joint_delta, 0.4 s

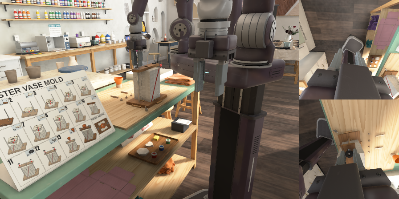R joints 48 -1 24 132 0 25 -78, 219 -365 1110, 0 1 -100, 48 -88 0, 26. L joints 20 -3 31 111 0 42 0, 340 289 1156, -1 -1 -100, 35 -94 0, 42. Torso joints 852. Base. Camera 700 655 1307, -45 -83 -34, -88 48 -3

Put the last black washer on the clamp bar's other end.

R498503506500499489504496 B500500500
